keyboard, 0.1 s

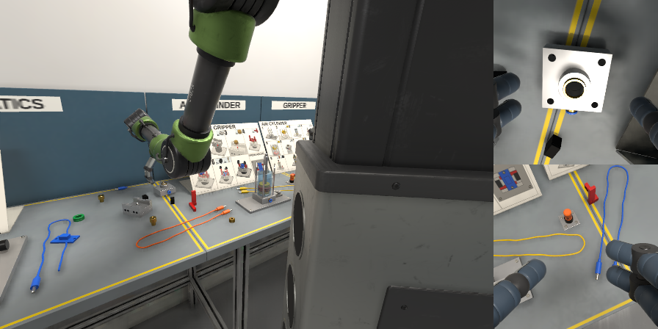R 287 147 847, -16 78 61, 97 0 25, 48, tips 0 -33 146, 12 32 146, -12 32 147. L -331 316 847, 1 100 0, 70 0 72, 88, tips 0 53 146, 12 -52 147, -12 -52 147. Base. Camera 388, 1 29 96, 100 -3 0

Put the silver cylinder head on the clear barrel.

L> f8
